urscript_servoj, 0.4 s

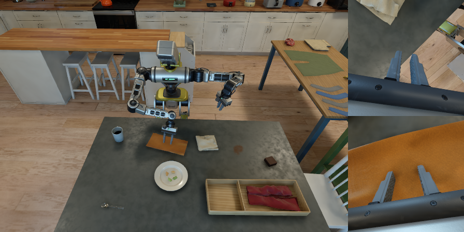R joints 73 10 -103 97 -141 87 109, 454 -3 19, 53 -13 -84, -24 -97 0, 45. L joints 103 82 -82 110 111 -111 -25, 326 367 263, -13 -15 -98, -84 -50 19, 18. Torso joints 362. Base. Camera 1451 108 1210, -73 -4 -68, -5 100 -1
servoj([1.2720, 0.1756, -1.7928, 1.6990, -2.4594, 1.5260, 1.9077]) # right
rq_move(151) # right
servoj([1.7954, 1.4386, -1.4301, 1.9230, 1.9434, -1.9324, -0.4399]) # left
rq_move(214) # left
set_torso([0.362])
set_base([0.000, 0.000, 0.0000])

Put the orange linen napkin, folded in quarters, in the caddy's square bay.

rq_move(166) # right
set_base([0.000, 0.000, 0.0001])
